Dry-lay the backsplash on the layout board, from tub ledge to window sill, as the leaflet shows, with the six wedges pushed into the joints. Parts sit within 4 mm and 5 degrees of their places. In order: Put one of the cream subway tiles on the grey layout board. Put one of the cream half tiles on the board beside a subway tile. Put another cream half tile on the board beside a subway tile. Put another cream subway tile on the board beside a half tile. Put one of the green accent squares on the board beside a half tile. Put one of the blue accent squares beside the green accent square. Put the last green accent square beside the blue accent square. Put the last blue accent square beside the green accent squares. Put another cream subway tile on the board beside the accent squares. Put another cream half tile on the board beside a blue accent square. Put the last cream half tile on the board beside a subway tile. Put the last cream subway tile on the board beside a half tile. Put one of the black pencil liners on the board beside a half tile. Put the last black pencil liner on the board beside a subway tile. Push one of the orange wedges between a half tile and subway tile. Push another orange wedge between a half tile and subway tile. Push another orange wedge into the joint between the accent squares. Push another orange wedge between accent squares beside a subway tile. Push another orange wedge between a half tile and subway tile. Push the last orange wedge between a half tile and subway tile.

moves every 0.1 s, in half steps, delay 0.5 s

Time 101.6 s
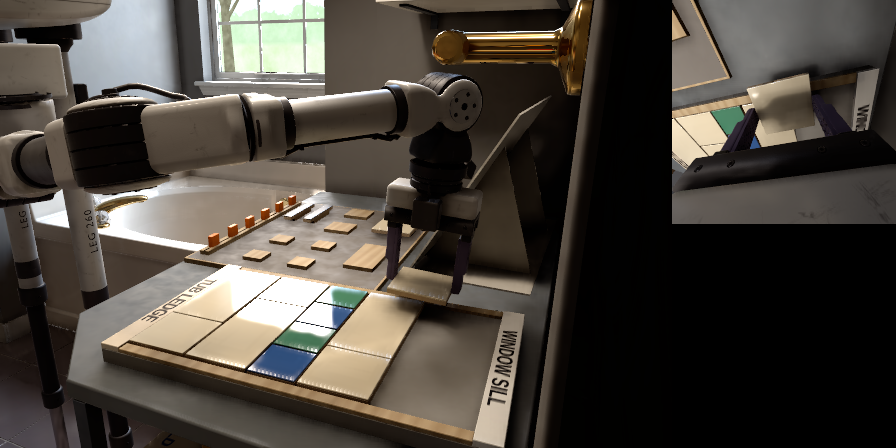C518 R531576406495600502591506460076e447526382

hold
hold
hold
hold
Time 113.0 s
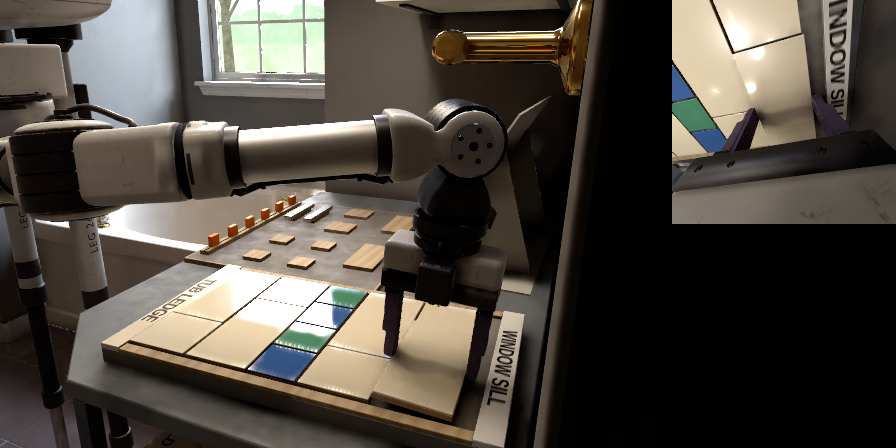C518 R525581369494600501591506460076e439530373

hold
hold
hold
hold
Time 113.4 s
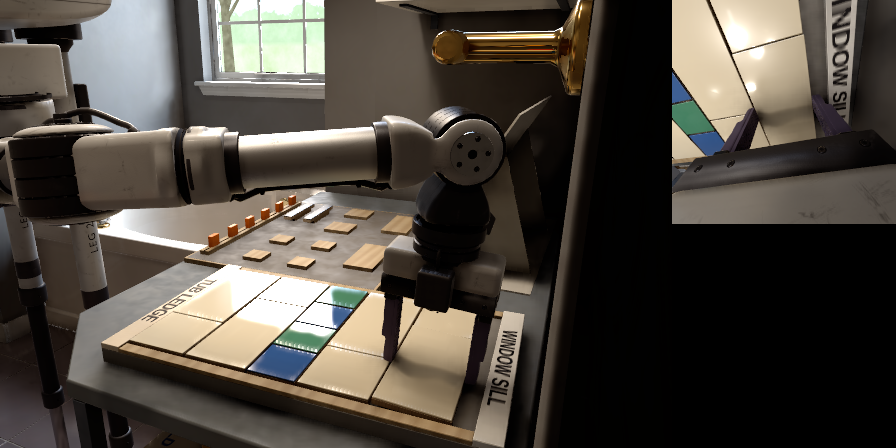C518 R525582369495600501591505460076e438531373

hold
hold
R500486500500500500496
R498472506500500500490
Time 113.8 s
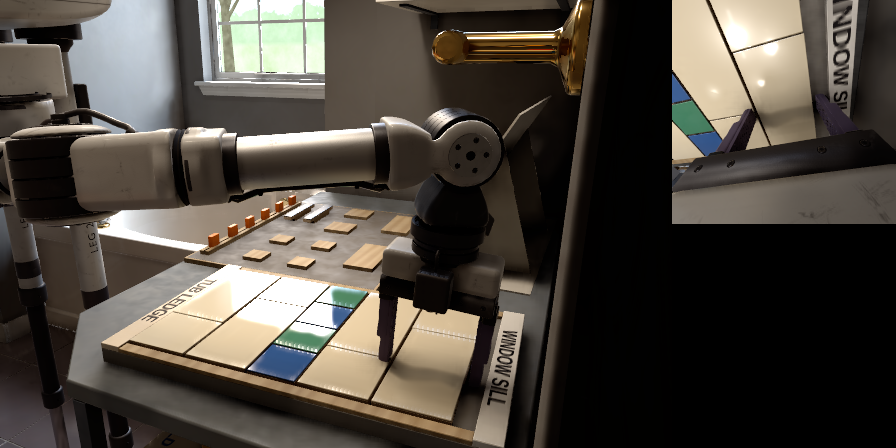C518 R525583369495600501591505460083e438531372

R491468533
R483472566500500500496
R478482590
R474490602501500498497
R472496605
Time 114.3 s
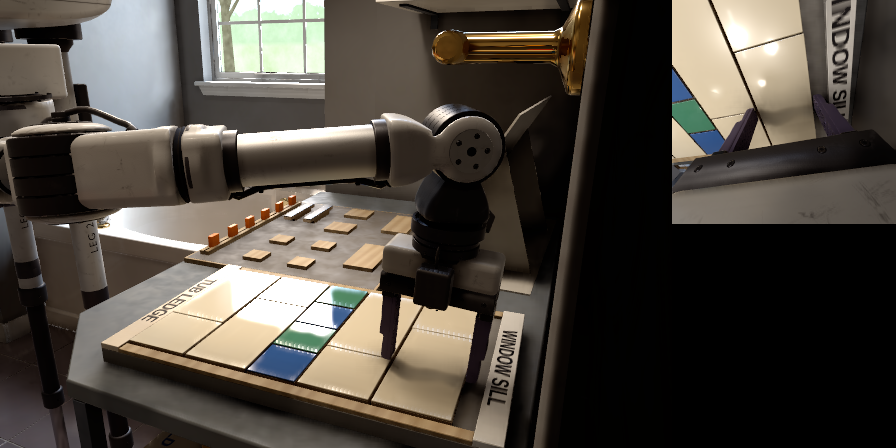C518 R525580370495600501591505460073e438530373

R472496605500500500497
R473496608498500499500
R473498608500500497496
R472498605
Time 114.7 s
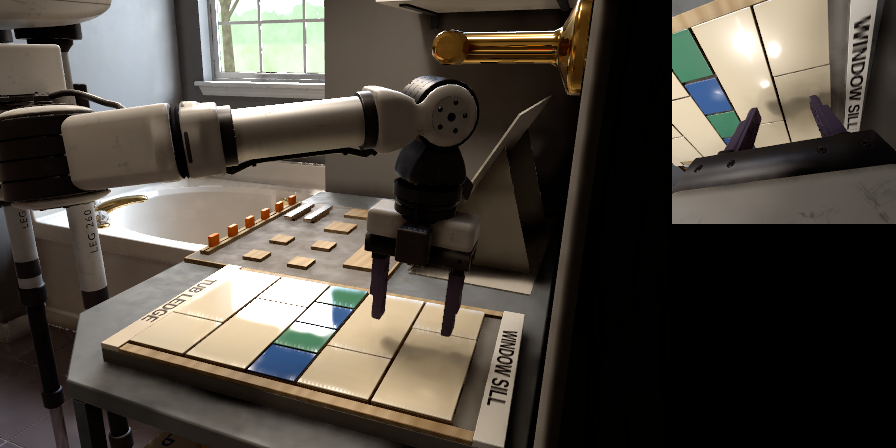C518 R521576384495600501591505460066e436527371

R472498605502500501497
R474498606500500500500
R474498606501500498497
R474496606501500498500
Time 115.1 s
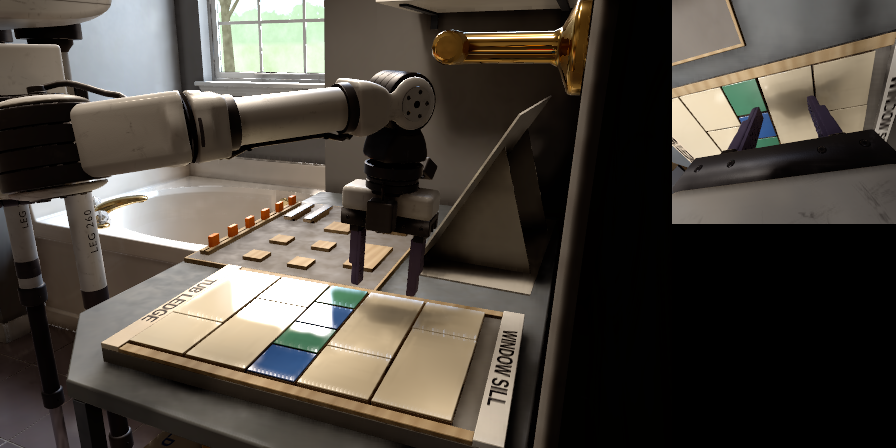C518 R515575410497600500592503460059e435524372

R472496605500500500496
R472498605500500500500
R474498606501500498497
R475498605
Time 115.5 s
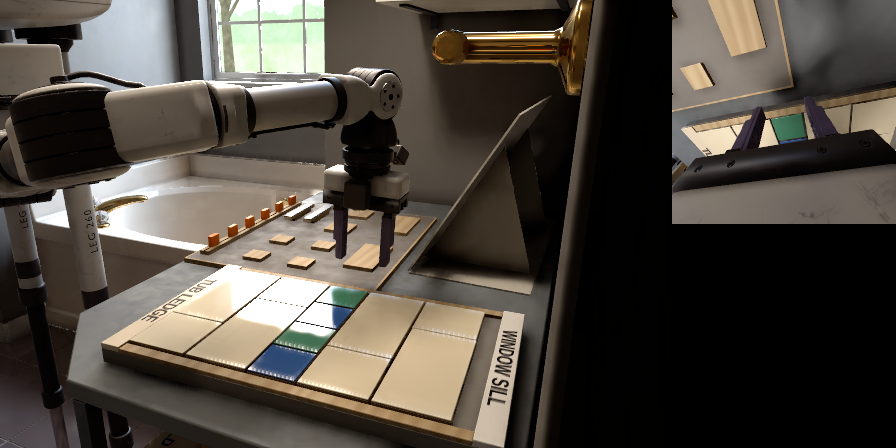C518 R510575430497600500592503460053e439523375

R473498604498500499497
R472498605
R474498606501502498496
R474498606
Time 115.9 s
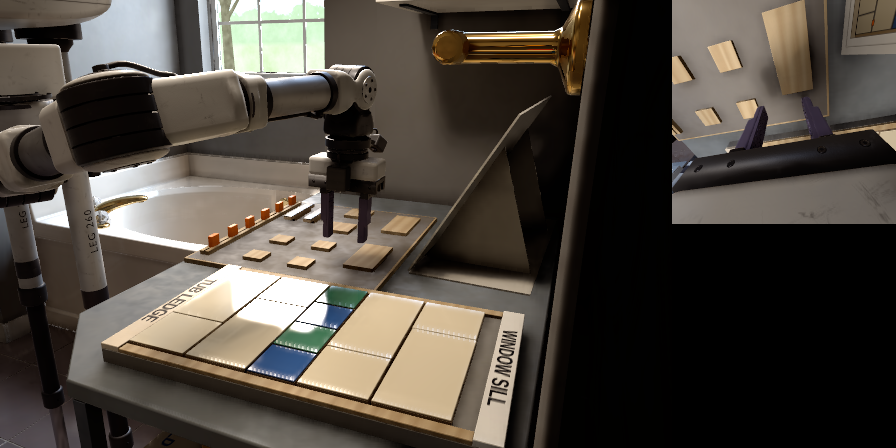C518 R505575453498600501591502460046e446520383

R472498605500500500497
R472500605
R474502602500500497497
R476508596
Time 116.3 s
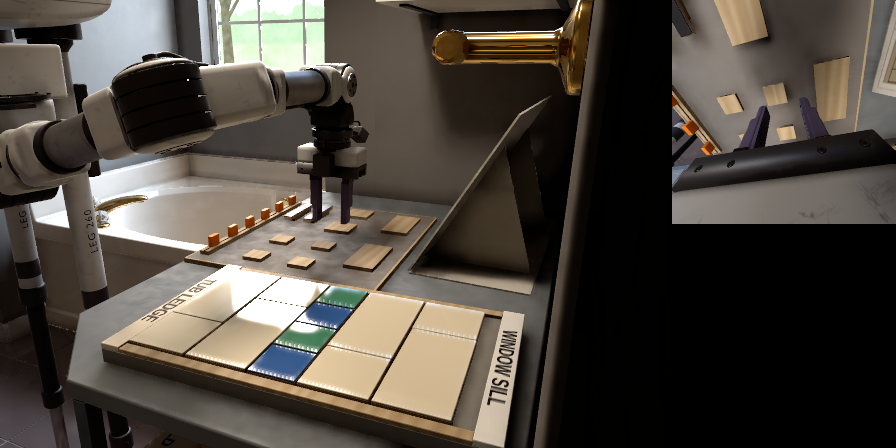C518 R499574476499600500591501459039e455518395

R479516585
R485522556
R493524527
R500516507
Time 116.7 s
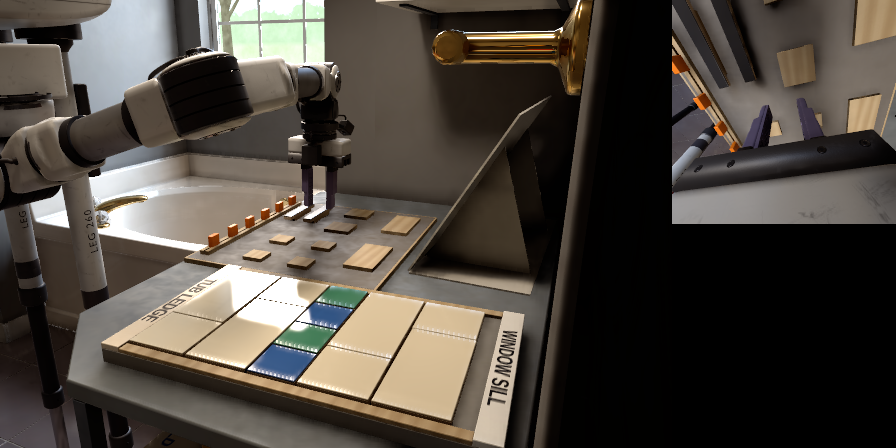C518 R494574498500600500591500459033e462516412

hold
R500502500
hold
hold
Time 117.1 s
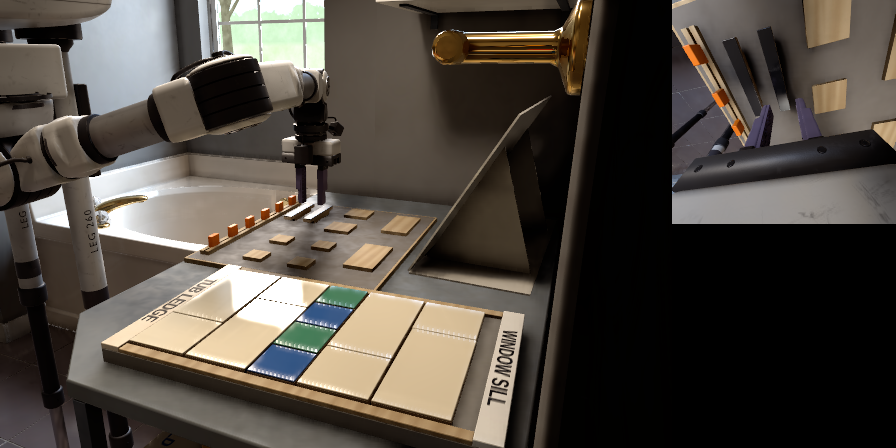C518 R490577514501600500591499459033e467517426

hold
hold
R500508500
R498516499
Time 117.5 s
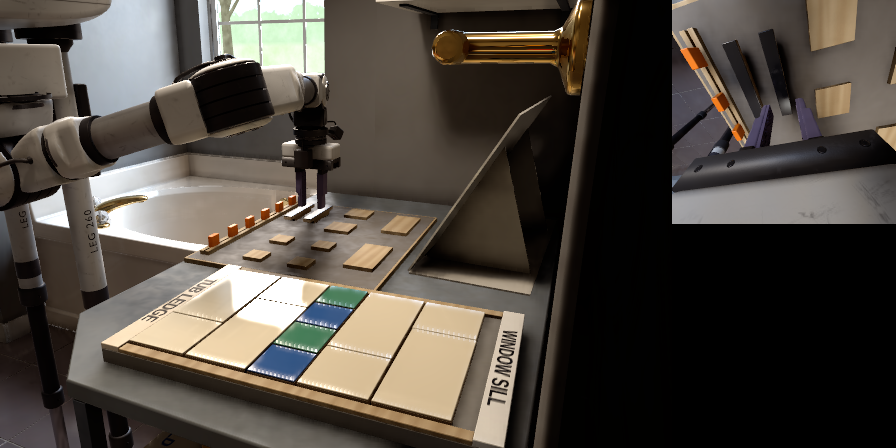C518 R490579514501600500591499459033e467518427

R498522499
R500522500500500500489
R500516500
R500510500
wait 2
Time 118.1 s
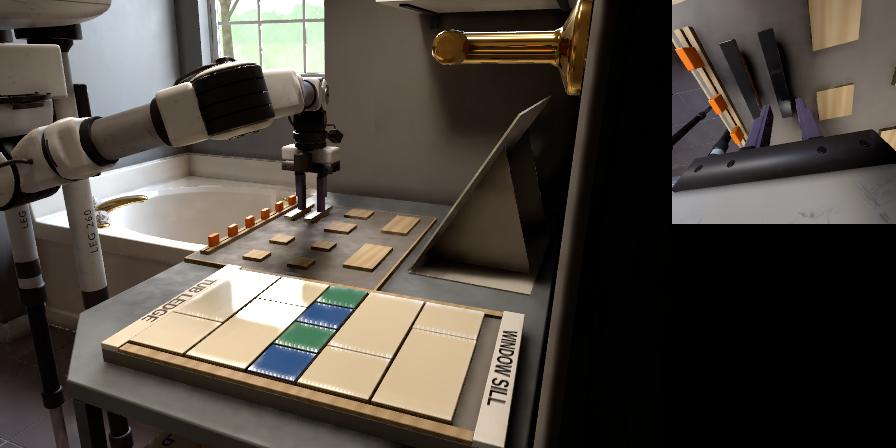C518 R490581514501600500591499459033e467519427

R500500500500500500478
hold
hold
hold
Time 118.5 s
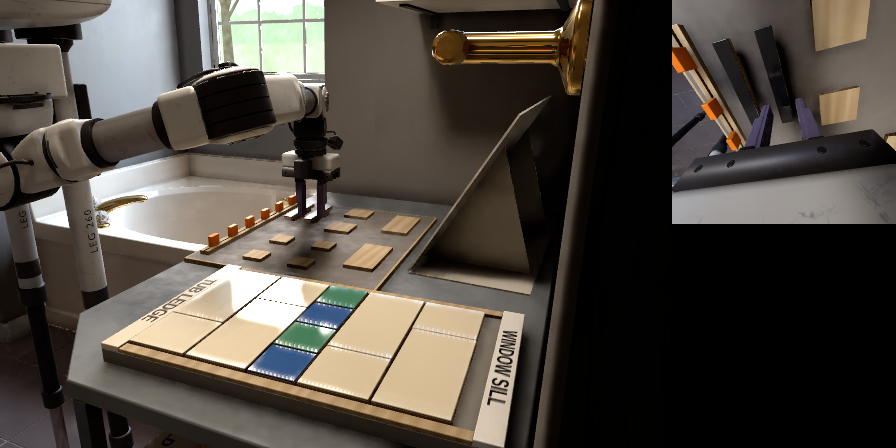C518 R490584514501600500591499459026e468520427

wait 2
R500486500
R501470496
R506454482
R512448462
R520460433498500499500e484488447
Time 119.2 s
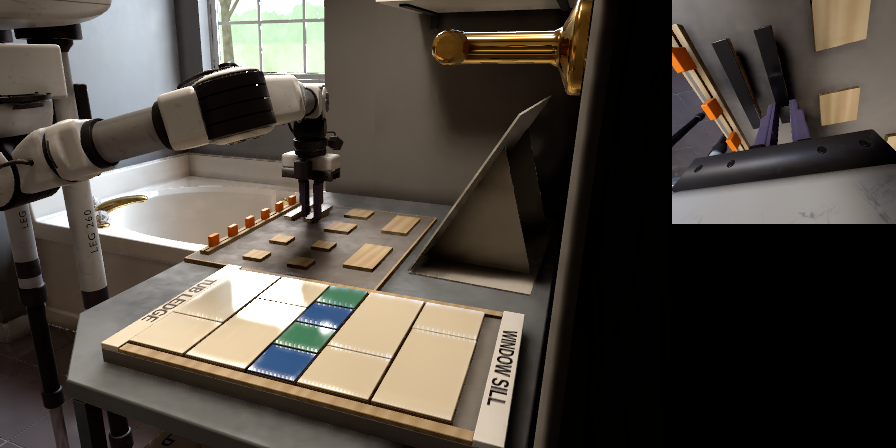C518 R490584514501600500591499459017e468520427

R526482411
R530498399497500500500
R531502397
R530502396497498498500
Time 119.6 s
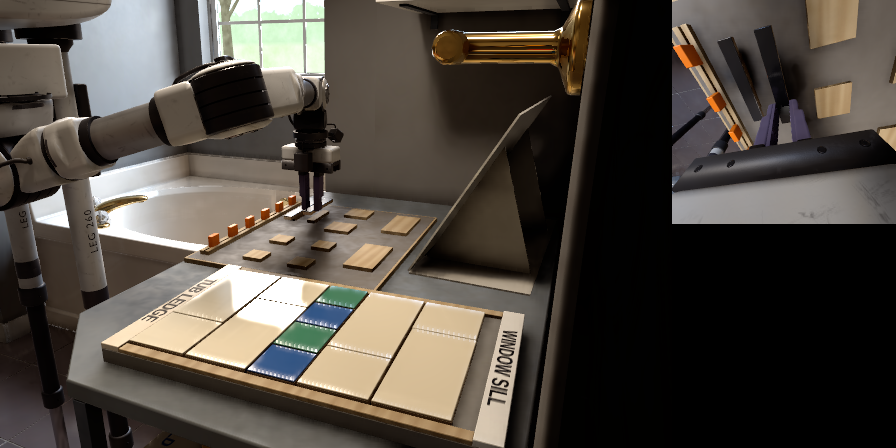C518 R490579512501600500591499459017e467518425

R531502394
R531502394
R531502397497500500500
R531502397496500499500
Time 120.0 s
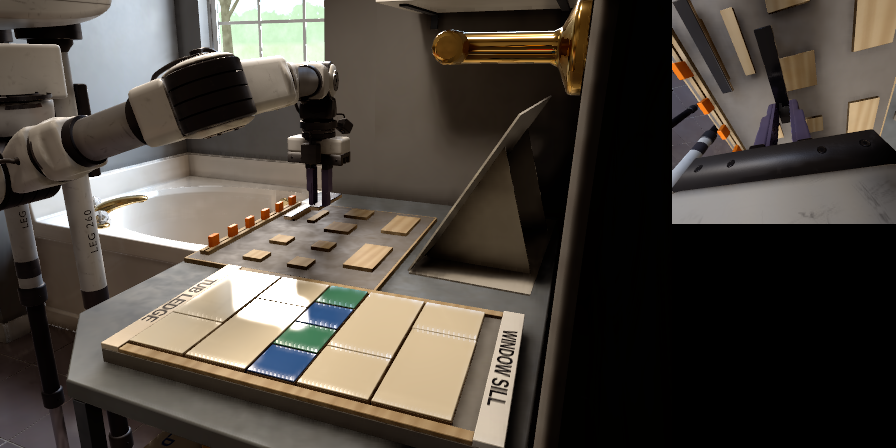C518 R495574495501600499591498459017e462516412

R531502397
R531502397497500498500
R531502397
R534502397
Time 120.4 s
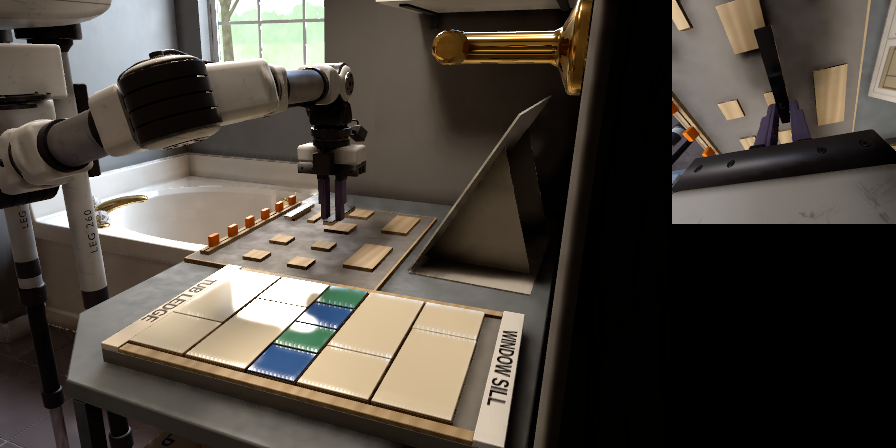C518 R502574473502600498592497460017e455517396

R534502397498500499500
R537502399497500498500
R543502401
R549504403496500499500
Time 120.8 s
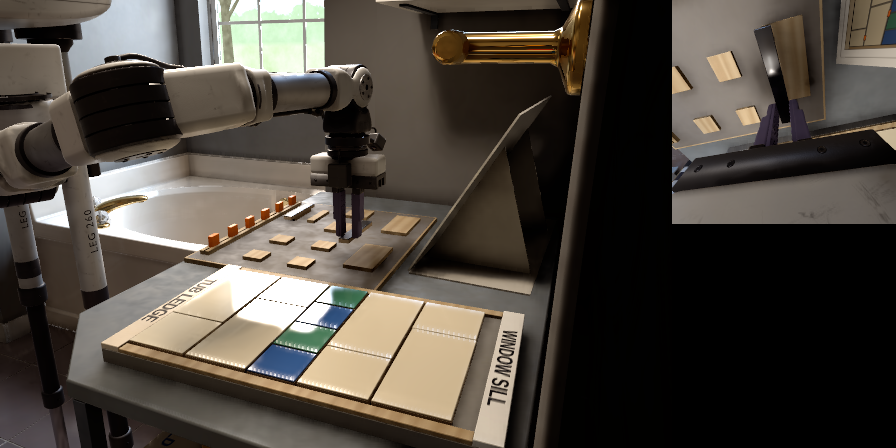C518 R508574450503600495592496460017e447518385

R553504405
R555504409
R558502408497500498500
R559502410
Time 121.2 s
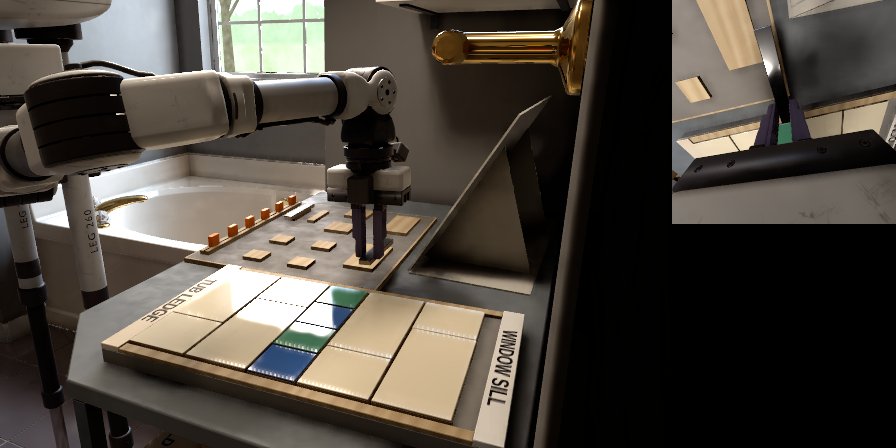C518 R515575428504600494592494460017e441520378

R556504410
R555506416497498498500
R549506424
R535508447
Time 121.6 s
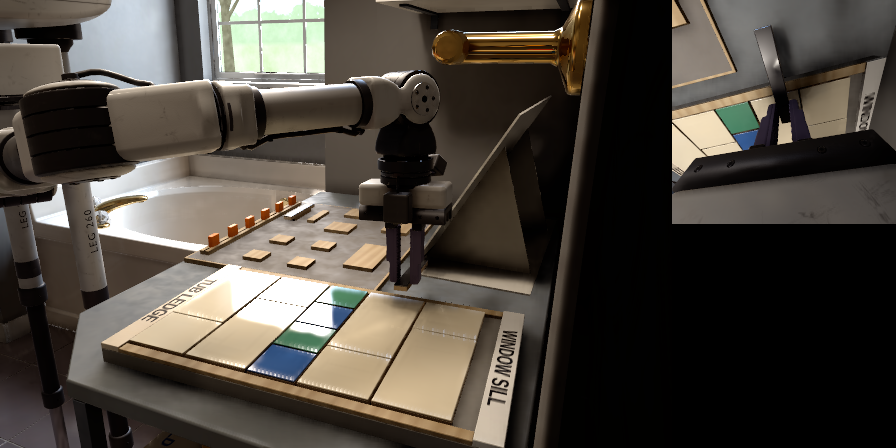C518 R526575407503600492592494460017e441523377

R523508467
R512504486
R504502498
hold
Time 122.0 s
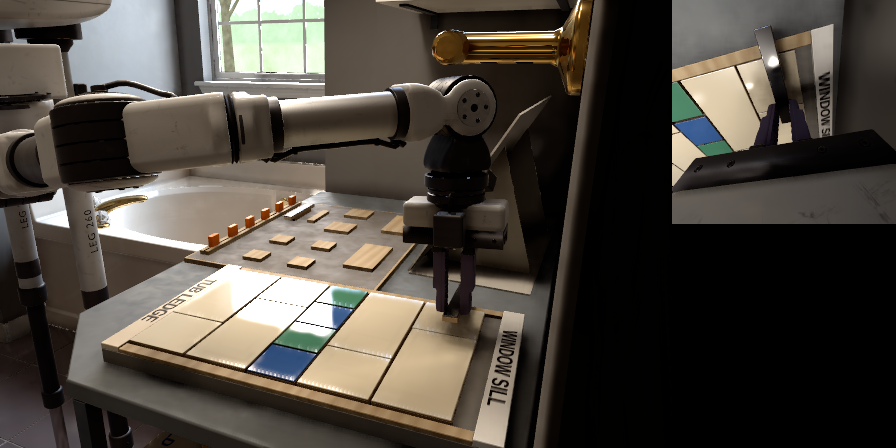C518 R537576388504599491592493461017e446525381

hold
R500500500
hold
hold
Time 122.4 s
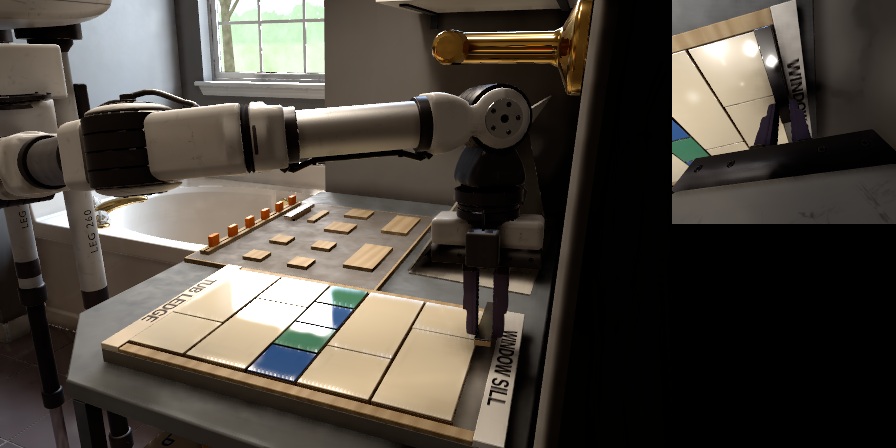C518 R542577379505599490592491461017e450527384

R500502500
R500506500
R500508500
R500510500
R500510500
R500510500
R500508500
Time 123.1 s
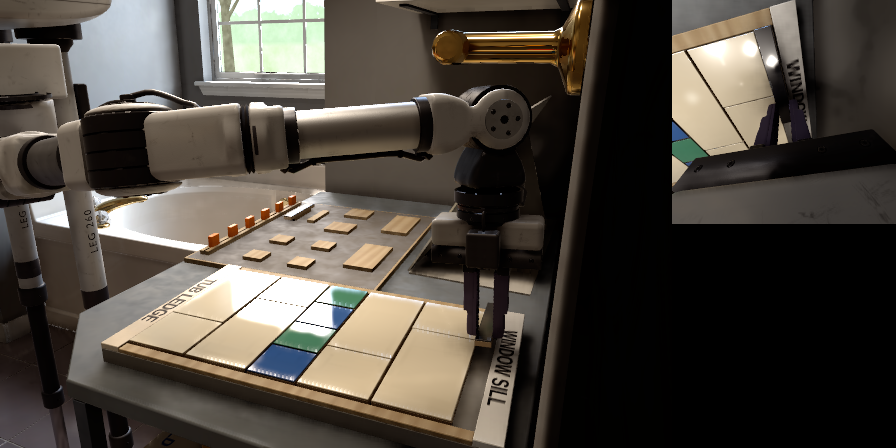C518 R542578379505599490592491461017e450528384

R502506501
R502502501498500499510
R500500503498500499508
hold
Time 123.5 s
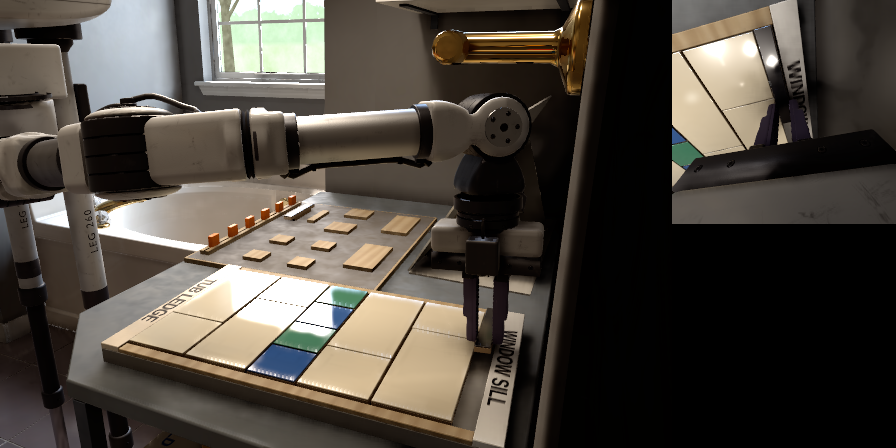C518 R542580379505599490592491461017e449529384

hold
hold
hold
hold
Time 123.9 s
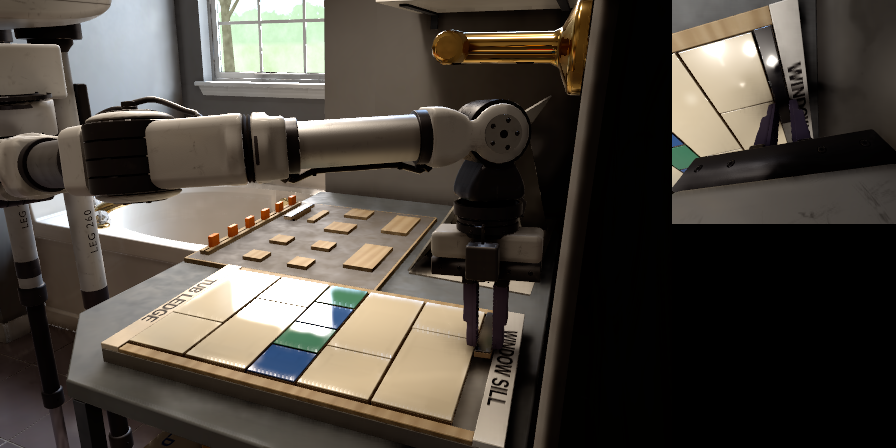C518 R542581379505599489592491461017e449529384

hold
R500486500
R497474505
R483472534502500501500
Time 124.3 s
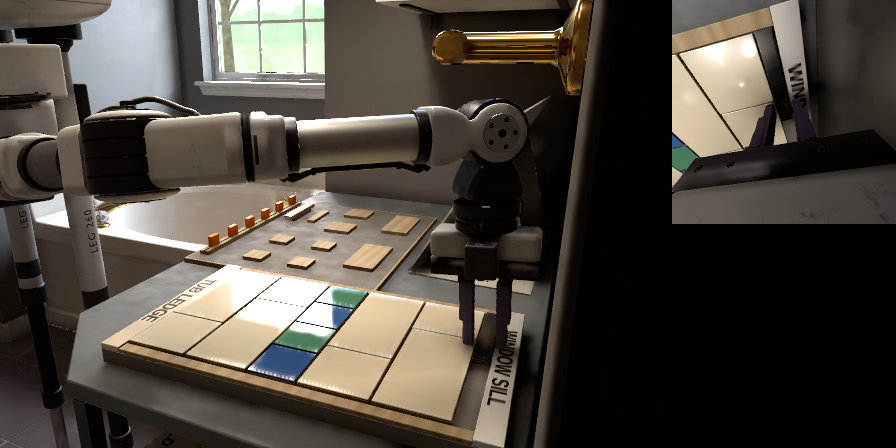C518 R542581380505599489592491461025e449529384

R467482567
R458490590
R453494597503500500503
R453496601
R452496603503500502500
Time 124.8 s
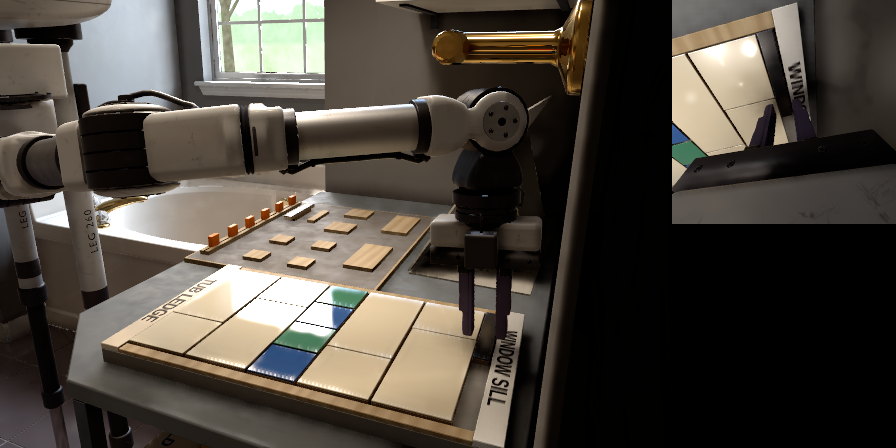C518 R542577381506599489592491461025e449528384

R452496603
R451498600503502502500
R453498601
R453498601503500502500
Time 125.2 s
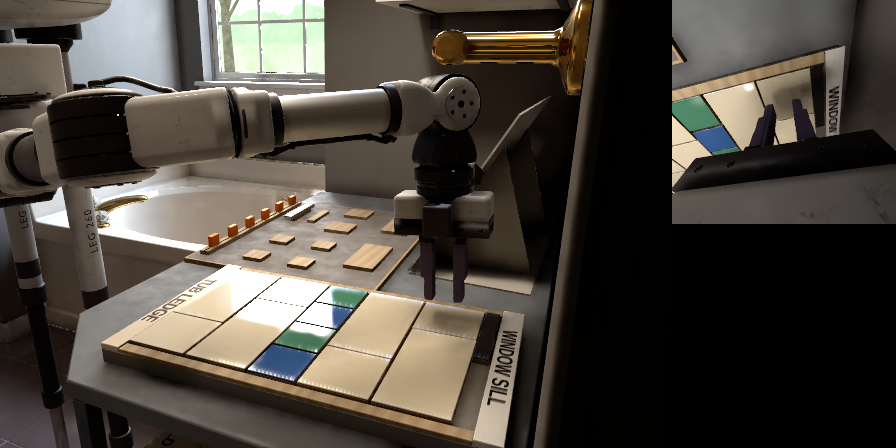C518 R533576400506599490592491461025e444524380

R452496603503500502500
R453496601
R453498601503500502500
R453498601503500502503
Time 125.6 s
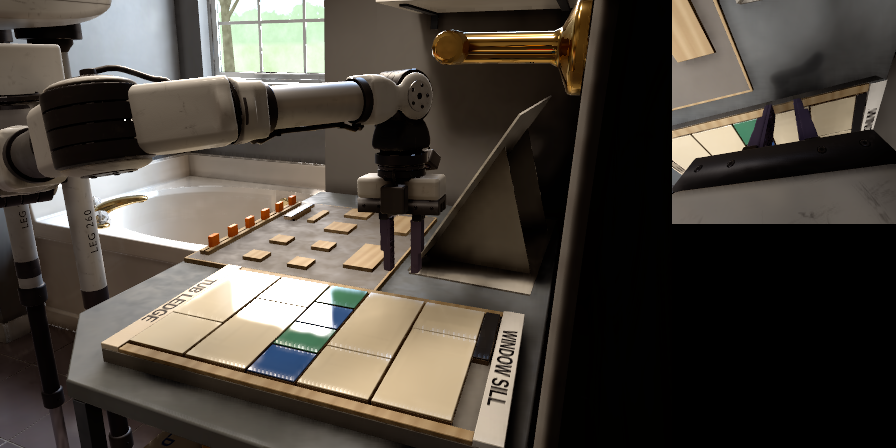C518 R523575422505600492592493460028e443521380

R453498601
R453498601503500502500
R453498601e530500544
R454498600
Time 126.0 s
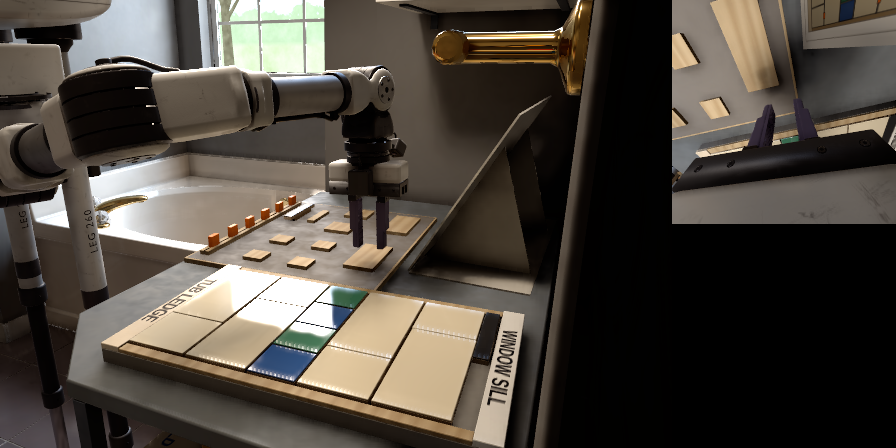C518 R514575444504600494592494460028e446519384

R452498599502500501500
R451498600504500501500
R453498601
R454498600503502502500
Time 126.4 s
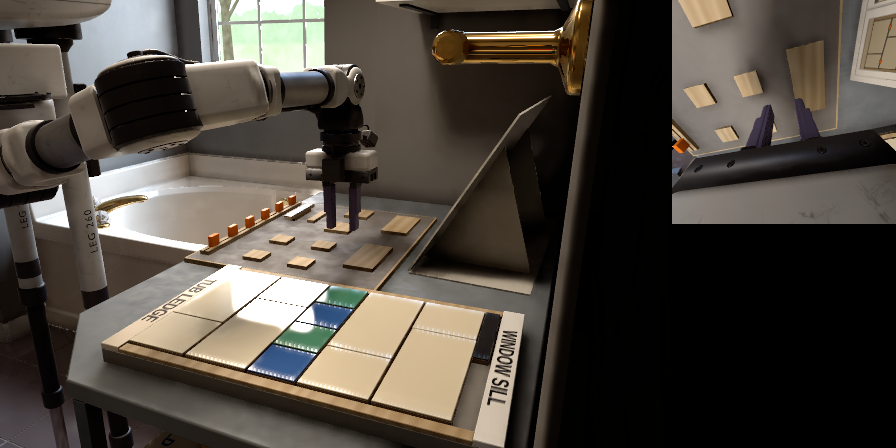C518 R504574466502600496592496460031e452517392

R454498600
R455502598
R457508592502500501500
R462516581
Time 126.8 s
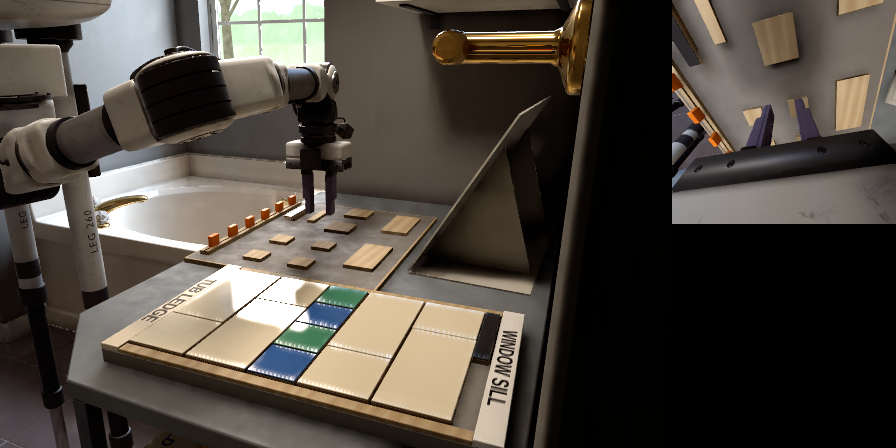C518 R494574487502600498591497460031e459516403

R476522551503500500500
R488526524
R497518508
hold
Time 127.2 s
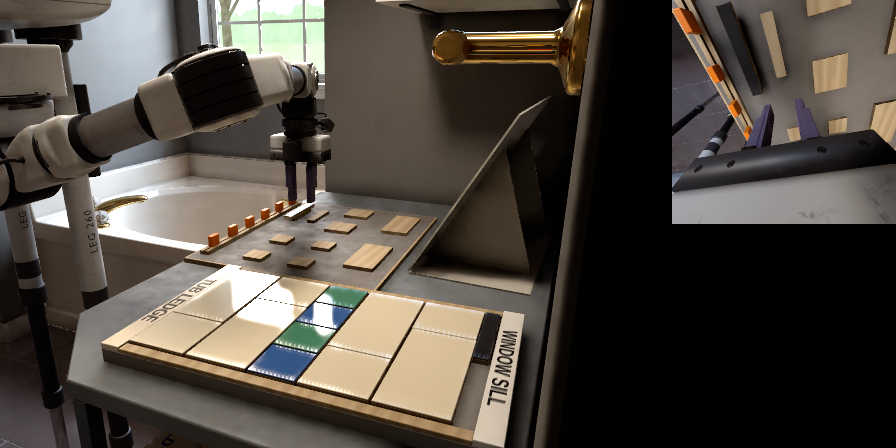C518 R484574509501600498591498459031e464515420

R500502500
hold
hold
hold
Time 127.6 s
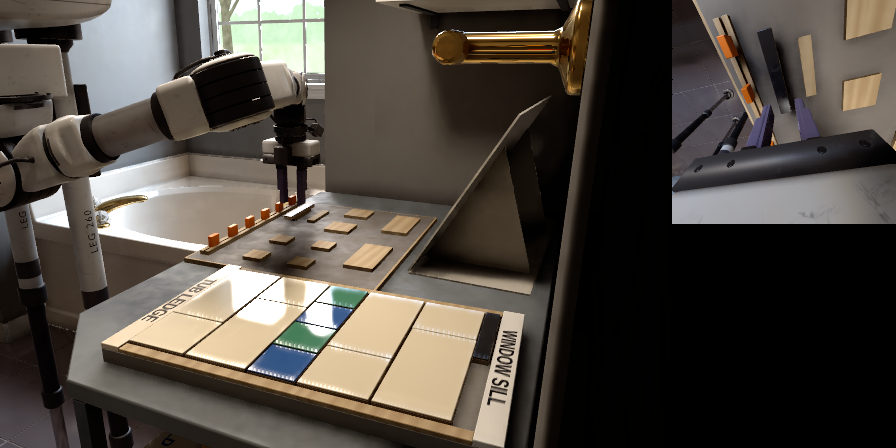C518 R480579519501600500591499459031e467516429

hold
R500508500
R500516500
R498522499
R498522499502500501491
R500516500
R500508500500500500500
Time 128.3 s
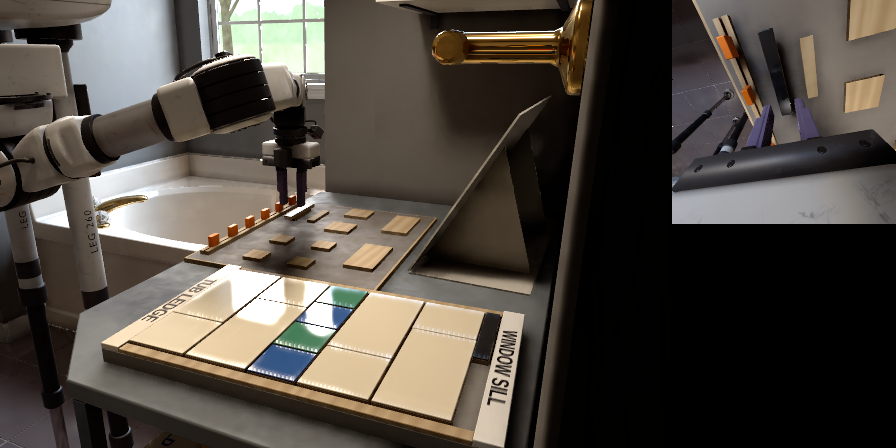C518 R480579519501600500591499459031e467517430

hold
hold
R500500500500500500479
hold
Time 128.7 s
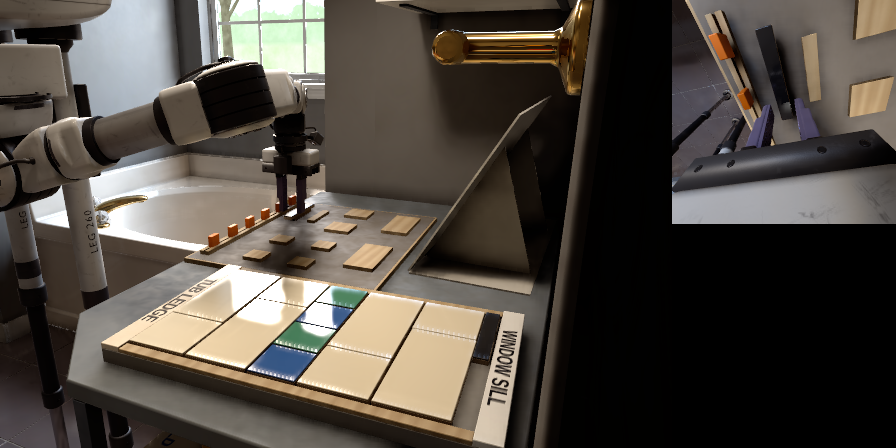C518 R480583519501600500591499459031e468519429

hold
hold
hold
hold
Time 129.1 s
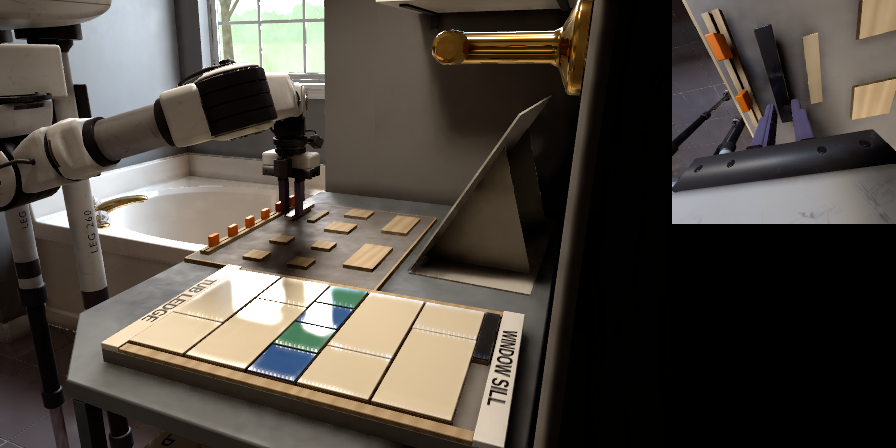C518 R480584519501600500591499459022e468519429

R500486500
R502470497
R508452479
R514448456
R524462429498500499500
R529484408
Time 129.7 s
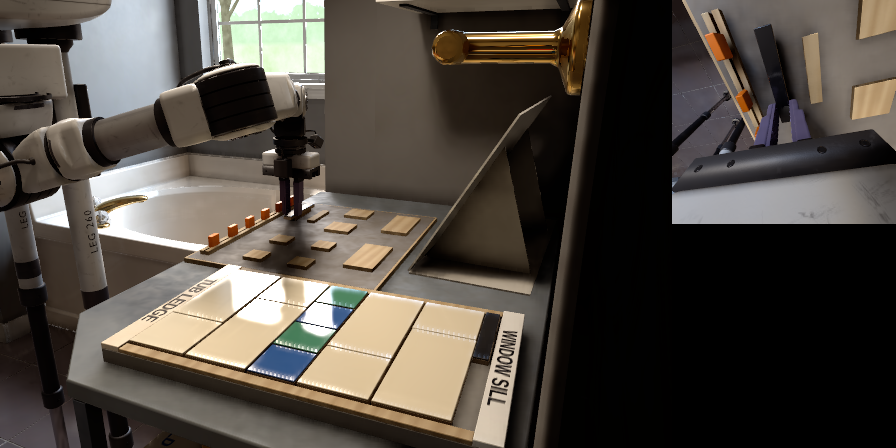C518 R480584519501600500591499459017e468519429

R534496397497500500500
R534502394
R534502394497500498500
R534502394
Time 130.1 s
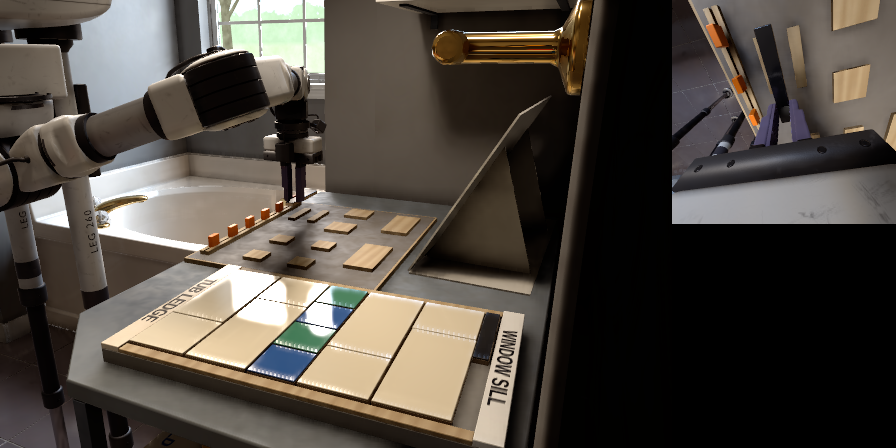C518 R482575512501600500591499459017e466515425

R534502394
R534502394497498500500
R535502395
R534502397497500498500
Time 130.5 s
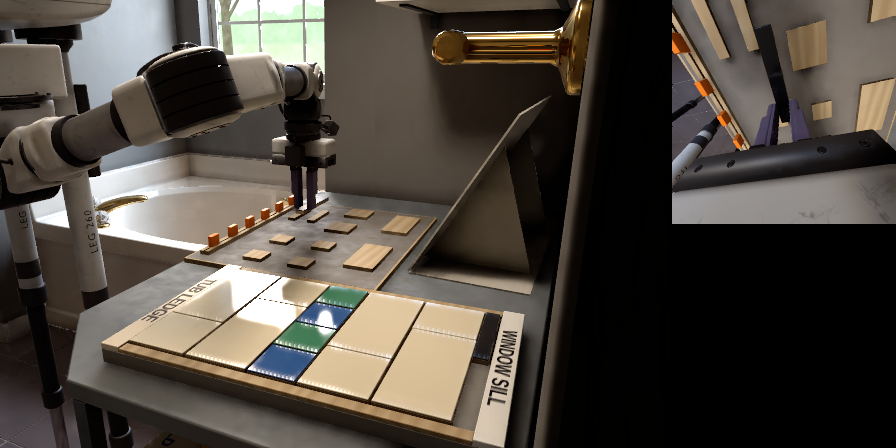C518 R488574490501600499591498459017e460515407

R534502394
R534502394
R535502395498500499500
R535502395
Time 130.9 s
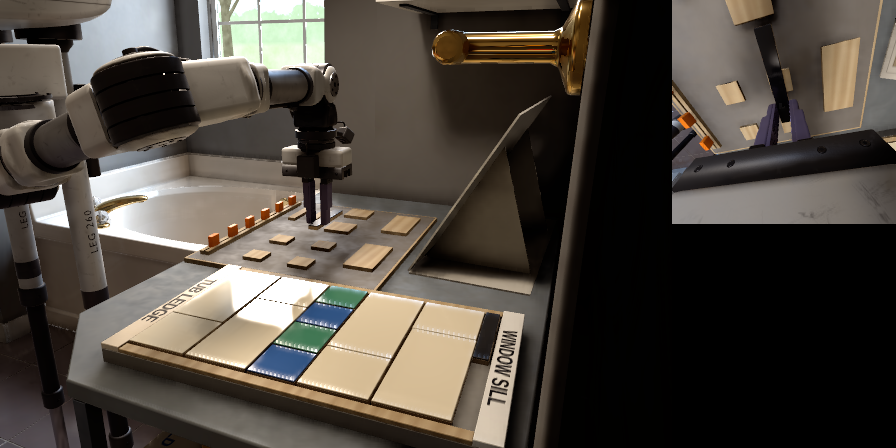C518 R495574467502600497592497460017e451516391

R534502394498500499500
R534502394497500498500
R534502394
R535502395
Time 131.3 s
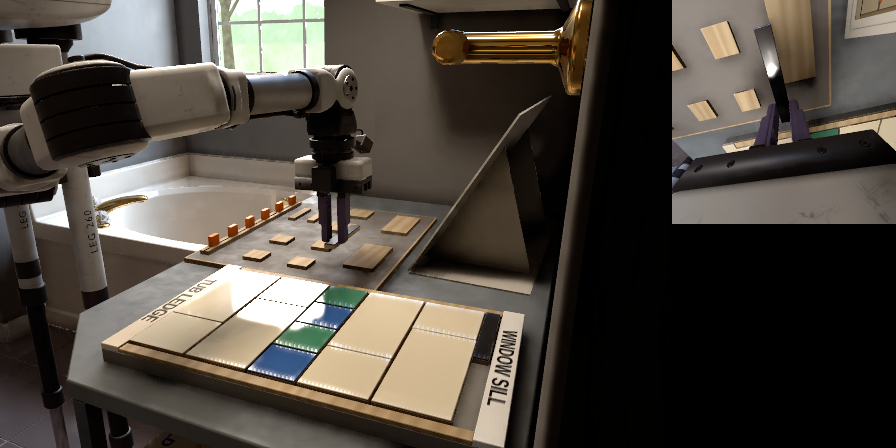C518 R502575444503600496591496460017e442518380

R535502395497500500500
R534502394496500499500
R534502394
R535502395
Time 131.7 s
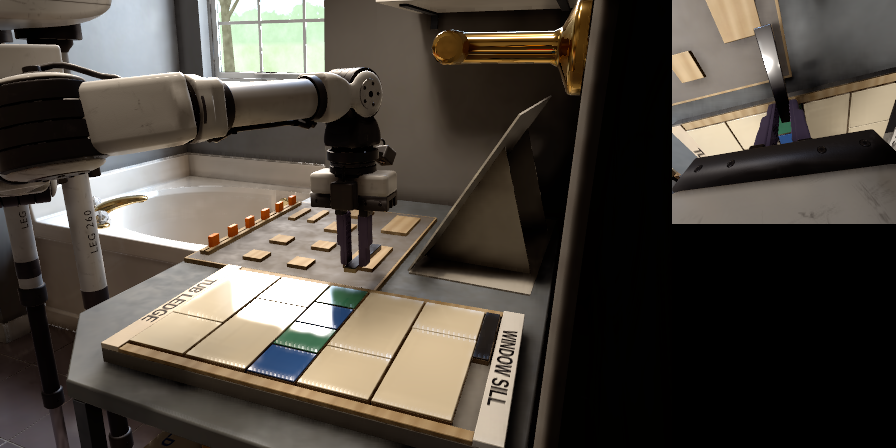C518 R509575421504600495591494460017e435520372

R535502395498498499500
R535504395497498498500
R535504395
R534504397
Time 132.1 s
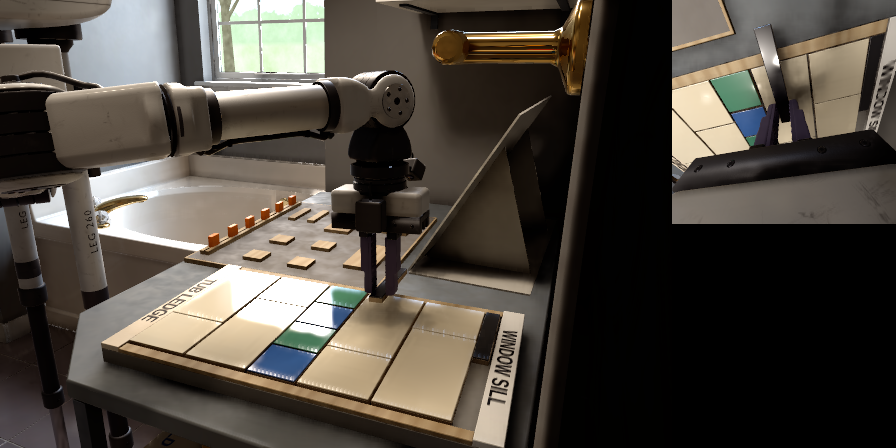C518 R516575398504600493592494460017e431522369

R532504403497500498500
R531506412
R523506436
R515506462
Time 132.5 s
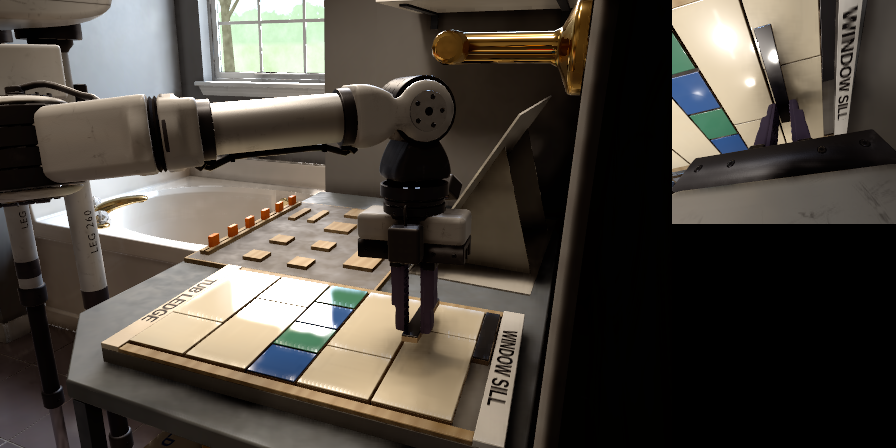C518 R523576375504600492592493461017e431525369

R507504483
R503504495
R502502501
hold
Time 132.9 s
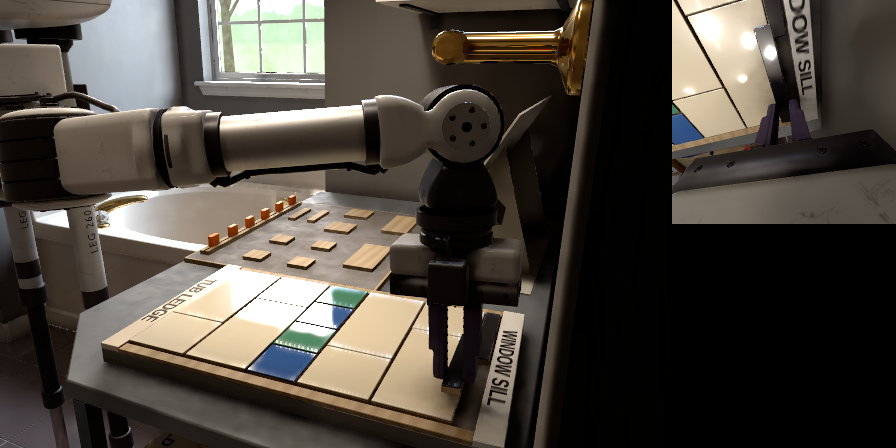C518 R529577354505599491592492461017e438528373

hold
hold
hold
hold
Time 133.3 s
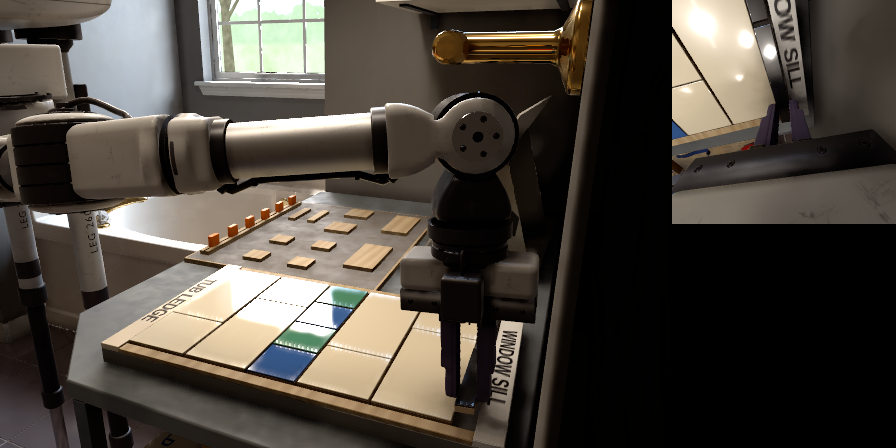C518 R530578352505599490592491461017e439529373

hold
R500504503
R501506506
R502510504
R502510501
R500510500
R500508500
R500506500
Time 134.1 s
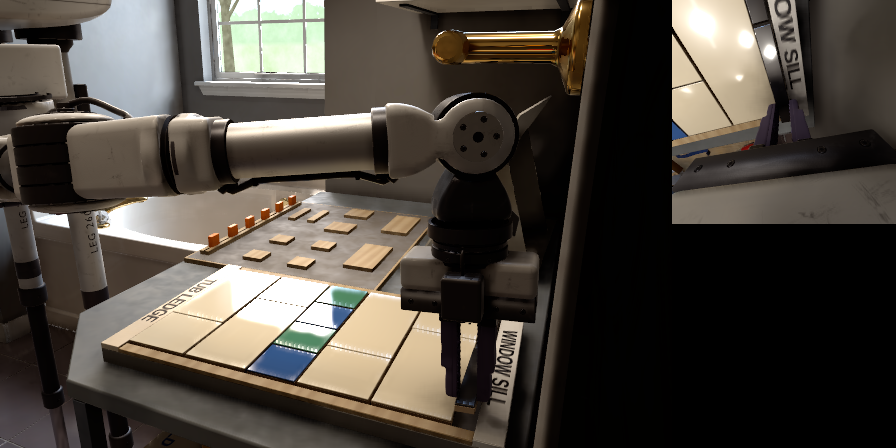C518 R530578352506599490592491461017e439529373

R500506500501500498510
R500504500500500500508
R500500500500500500500
hold
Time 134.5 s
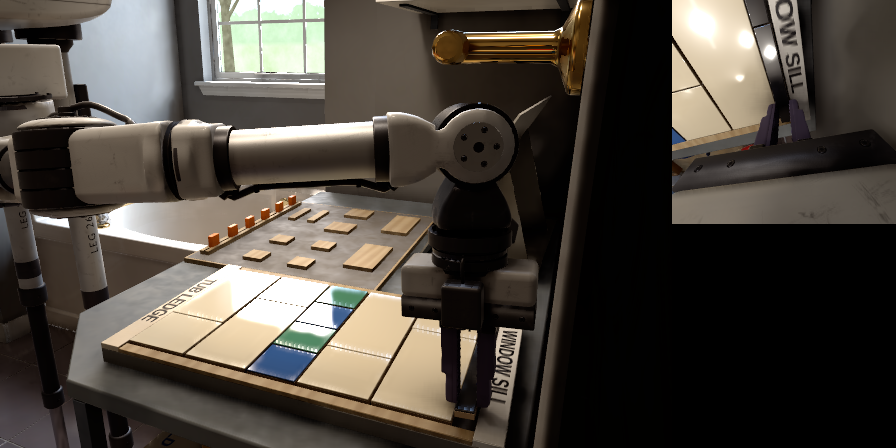C518 R531580352505599490592491461017e439530373

hold
hold
hold
hold
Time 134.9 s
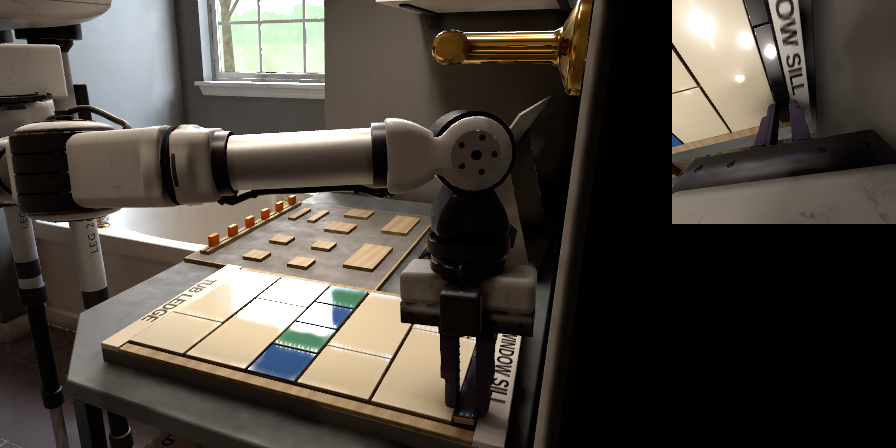C518 R531581352506599490592491461017e439530373

R499486502
R494474508
R475474536
R453482563502500501500
R439490582
R435494591e441492466
